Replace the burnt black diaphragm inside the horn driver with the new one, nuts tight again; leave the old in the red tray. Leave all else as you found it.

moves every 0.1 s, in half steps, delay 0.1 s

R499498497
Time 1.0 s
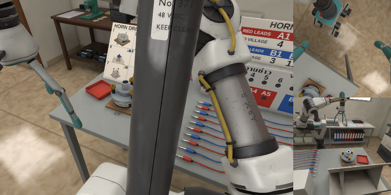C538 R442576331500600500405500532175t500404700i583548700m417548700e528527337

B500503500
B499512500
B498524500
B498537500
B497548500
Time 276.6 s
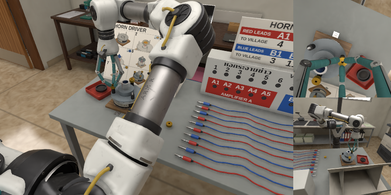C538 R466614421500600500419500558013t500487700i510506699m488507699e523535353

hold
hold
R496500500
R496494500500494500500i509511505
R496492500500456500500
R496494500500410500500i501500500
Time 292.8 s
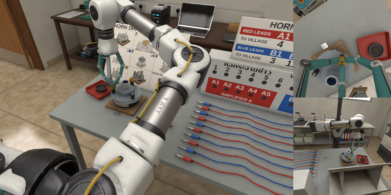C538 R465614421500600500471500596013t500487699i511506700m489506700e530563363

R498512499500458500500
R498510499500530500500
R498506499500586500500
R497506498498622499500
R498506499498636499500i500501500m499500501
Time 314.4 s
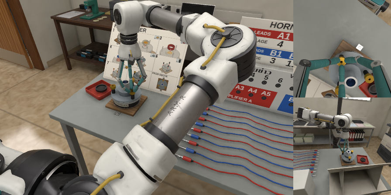C538 R487614411500600501415499553013t500488699i511507700m489506699e543542341

Rm491501503
hold
Rt500499500m492501503
R501506498
R501500498
R501494498500494500500m492502503e498496499
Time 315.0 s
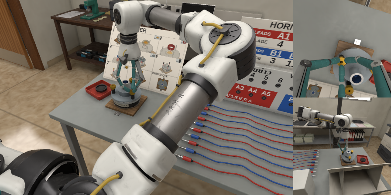C538 R487614411500600501423500563013t500487700i511507700m488506700e543541341

R500492500500456500500
R498494499500410500500m499501500
R497496498500376500500m506500498
R497498498498364499500m507499497
R498498499498360499500m505499498e510528511
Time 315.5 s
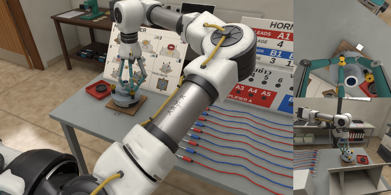C538 R487613411500600500401500517015t500487700i511507700m485507701e544545342

R497496498501360498500
R498498499501360498500
R497498498500360500500
R498500499500360500500
R498498499500360500500e507524509
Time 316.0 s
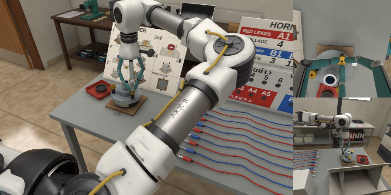C538 R487613411500600500436500423013t500487700i511507700m489506699e546550344

R498498499501360498500
R497498498501358498500
R497498498500358500500
R497498498500358500500e504524509
R498498499500360500500
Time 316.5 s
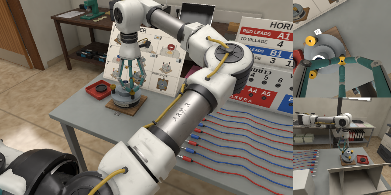C538 R487613411500600500534500406013t500487700i511507700m489506699e547555346

R496498500501360498500
R497498498501360498500
R497500498498360499500e502522508
R498498499498360499500
R498498499500360500500
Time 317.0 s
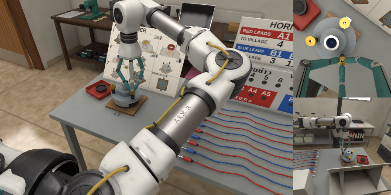C538 R487613411500600500598500482013t500487700i511507700m489506699e547559347

R498498499500360500500
R498498499500360500500e501516505
R497498498500360500500
R497498498500358500500
R497498498500358500500e500500500
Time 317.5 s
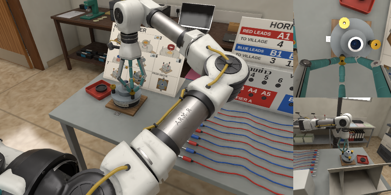C538 R487613411500600500565500576013t500487700i511507700m489506699e547562349

R498500499500366500500
R498504499501406498500e503496495
R498510499500458500500
R498512499500532500500
R497506498500588500500
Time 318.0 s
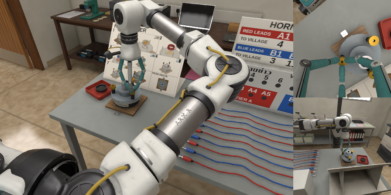C538 R487614411500600500500500600013t500487700i511507700m489506699e548562348

R497506498500626500500e501488494
R497506498500638500500
R497506498500642500500
R497504498499644502500i499500500m499499502
R497504498499644502500m498499502e501490494
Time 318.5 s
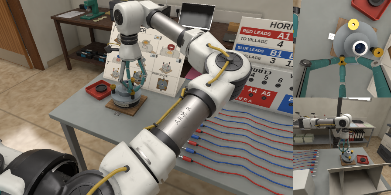C538 R487614411501600501578499562013t500487700i512507700m490507698e547558347

R498506499499644502500
R498506499500642500500i499499500e501484491
R496506500500642500500m497499502
R496506500500642500500i498500499
R496506500500644500500m496499502e497482494
